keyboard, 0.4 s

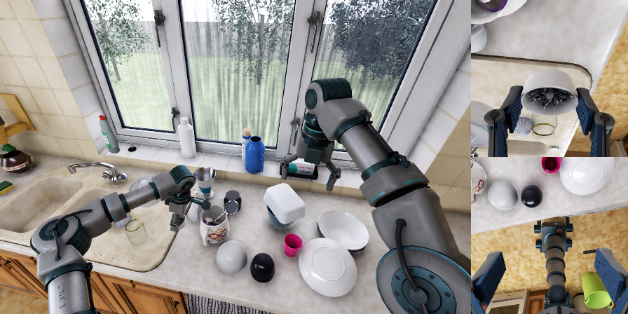R 177 367 409, 0 100 0, 93 0 -37, 96. L -214 662 526, -22 97 4, -14 1 -99, 59. Base. Camera 832, 0 58 82, 100 0 0

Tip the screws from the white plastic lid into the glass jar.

L> a83 f12 w25 k1 q8 l11 x10
